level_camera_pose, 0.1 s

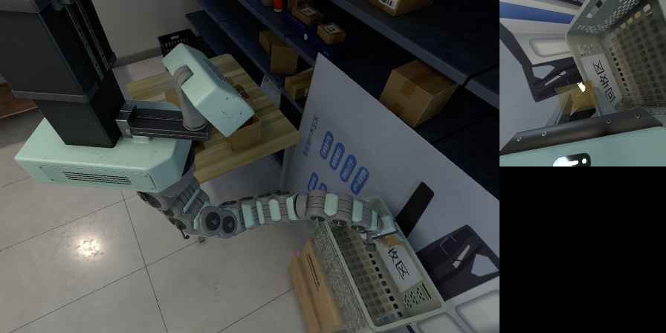R 516 1008 431, 70 72 -1, -72 70 1, 48. Base. Camera 2024, 0 80 60, 100 0 0
R629752358570572499428570501048 B500500500

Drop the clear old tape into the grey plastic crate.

R629756358570572499428570501038
